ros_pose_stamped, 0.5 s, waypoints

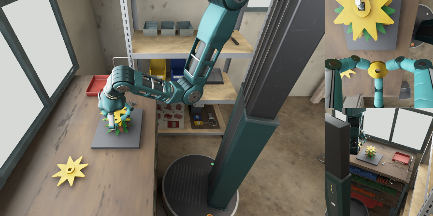R 413 179 979, 1 -1 -100, -96 27 -1, 34, tips 0 -28 136, 21 12 136, -21 12 136. Base. Camera 118 628 1518, 17 -72 -67, -97 -23 0
pose: {position: {x: 0.4133, y: 0.1787, z: 0.9790}, orientation: {x: -0.603, y: 0.798, z: -0.005, w: 0.002}}
gripper: {position: 0.0344}
thumb: {thumb_x: 0.0000, thumb_y: -0.0282, thumb_z: 0.1359}
index: {index_x: 0.0210, index_y: 0.0121, index_z: 0.1356}
middle: {middle_x: -0.0208, middle_y: 0.0120, middle_z: 0.1356}
base: {forward: 0.0000, left: 0.0000, turn_left: 0.000}

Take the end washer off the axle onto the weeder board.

pose: {position: {x: 0.3647, y: 0.2633, z: 0.9263}, orientation: {x: -0.603, y: 0.798, z: -0.002, w: 0.001}}
gripper: {position: 0.0199}
thumb: {thumb_x: 0.0000, thumb_y: -0.0215, thumb_z: 0.1324}
index: {index_x: 0.0131, index_y: 0.0077, index_z: 0.1312}
middle: {middle_x: -0.0130, middle_y: 0.0077, middle_z: 0.1309}
base: {forward: -0.0001, left: 0.0000, turn_left: 0.000}
